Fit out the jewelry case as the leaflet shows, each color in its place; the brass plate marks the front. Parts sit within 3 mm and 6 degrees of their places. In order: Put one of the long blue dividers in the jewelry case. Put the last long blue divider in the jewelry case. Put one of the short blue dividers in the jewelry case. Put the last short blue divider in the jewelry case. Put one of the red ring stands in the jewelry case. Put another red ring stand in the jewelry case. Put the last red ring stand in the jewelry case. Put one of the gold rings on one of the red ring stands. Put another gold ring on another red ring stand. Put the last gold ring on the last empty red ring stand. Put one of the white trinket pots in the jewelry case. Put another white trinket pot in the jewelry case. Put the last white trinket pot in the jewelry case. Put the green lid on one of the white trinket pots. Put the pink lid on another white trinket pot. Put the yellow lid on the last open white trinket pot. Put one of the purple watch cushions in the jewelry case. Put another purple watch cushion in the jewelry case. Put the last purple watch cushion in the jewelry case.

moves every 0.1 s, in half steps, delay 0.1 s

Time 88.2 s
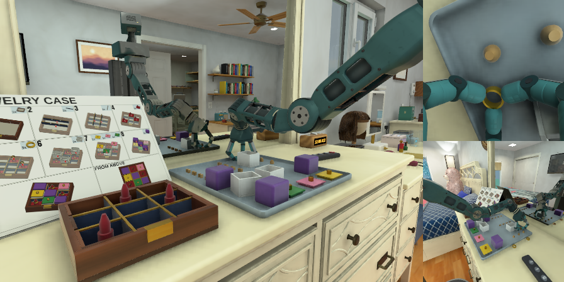C509 R529555491504597522481523405019t500482637i516509637m485509637e563506409

hold
R500502500t500502499i496498498m504498498
R500498500
R500488500
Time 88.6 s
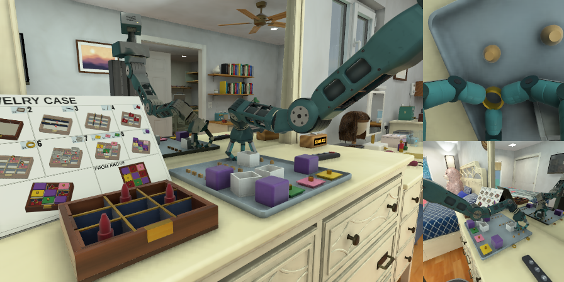C509 R529556491504597522481523405019t500482635i515509636m485509636e563506409

R500476500
R500454500
R499436499
R491430486500498500500
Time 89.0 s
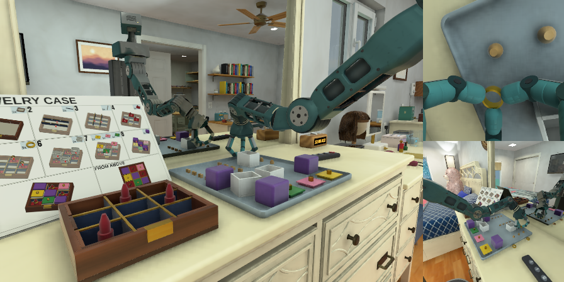C509 R529547491504597522480523405018t500482636i515509636m486508636e563506410

R480436469500496500500
R462446441497494500500
R447454416497492500500
R436464400499488499500
